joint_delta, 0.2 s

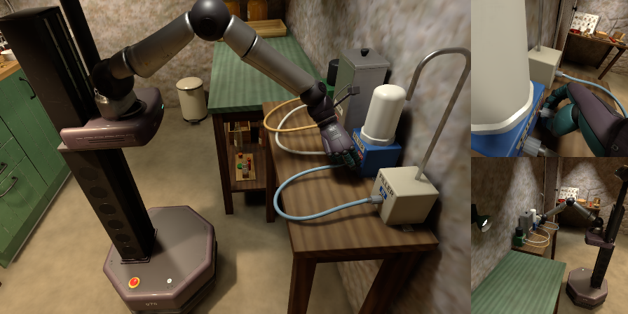R joints 10 64 9 65 108 -43 -37, 756 -160 850, 46 1 -89, 2 -100 0, 15, tips 14 30 124, 24 60 125, 7 60 125, -10 43 56, -22 41 51. Torso joints 680. Base. Camera 434 -797 1402, -3 78 -62, 100 -2 -7

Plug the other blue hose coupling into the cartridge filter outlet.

R499503502494501499496485t505541479i496480491m498478487r500500500l500500500 B500500500
